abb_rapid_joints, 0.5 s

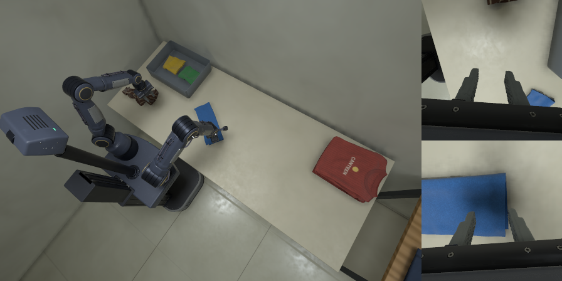R joints 0 48 -19 106 -1 19 24, 463 -263 65, 10 8 -99, -59 -80 -12, 50. L joints -42 31 -48 110 3 48 76, 423 211 241, 0 0 -100, 99 -17 0, 40. Torso joints 589. Base. Camera 180 -630 1341, 18 28 -94, 56 -82 -13
T_ROB_R: MoveAbsJ [0.5,47.9,-18.6,105.6,-0.8,18.7,24.4], vmax, fine, tool0;
T_ROB_R: g_MoveTo 50.0;
T_ROB_L: MoveAbsJ [-41.7,30.7,-48.4,109.5,3.1,48.0,75.8], vmax, fine, tool0;
T_ROB_L: g_MoveTo 39.9;
Set_torso [589.4];
Set_base [0.0,0.0,0.0];

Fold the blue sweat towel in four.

T_ROB_R: MoveAbsJ [3.3,54.8,-17.3,104.0,-0.5,12.2,23.8], vmax, fine, tool0;
T_ROB_L: MoveAbsJ [-41.7,30.6,-48.4,109.6,3.1,47.9,75.8], vmax, fine, tool0;
Set_base [0.0,0.1,0.0];
